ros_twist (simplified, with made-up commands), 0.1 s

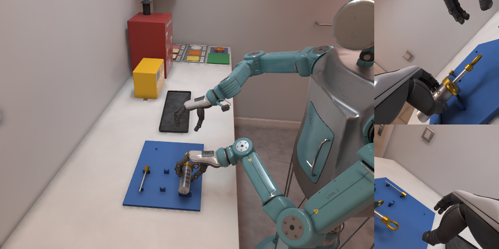R 542 -182 139, 26 10 -96, 96 -7 25, 59, tips 15 10 124, 21 84 126, 4 83 125. L 535 15 63, 50 7 -87, -87 4 -50, 29, tips 15 -22 125, 21 -66 125, 4 -67 125. Base. Camera 501 717 728, 4 -84 -54, -100 -5 1

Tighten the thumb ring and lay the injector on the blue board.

right_twist: {linear: {x: 0.000, y: 0.000, z: 0.000}, angular: {x: 0.00, y: 0.00, z: 0.00}}
right_gripper: {position: 0.059}
right_thumb: {thumb_x: 0.000, thumb_y: 0.000, thumb_z: 0.000}
right_index: {index_x: 0.000, index_y: 0.000, index_z: 0.000}
right_middle: {middle_x: 0.000, middle_y: 0.000, middle_z: 0.000}
left_twist: {linear: {x: -0.008, y: 0.002, z: -0.032}, angular: {x: -0.11, y: 0.08, z: 0.00}}
left_gripper: {position: 0.015}
left_thumb: {thumb_x: 0.000, thumb_y: 0.000, thumb_z: 0.000}
left_index: {index_x: 0.000, index_y: 0.000, index_z: 0.000}
left_middle: {middle_x: 0.000, middle_y: 0.000, middle_z: 0.000}
cmd_vel: {linear: {x: 0.000, y: 0.000}, angular: {z: 0.00}}
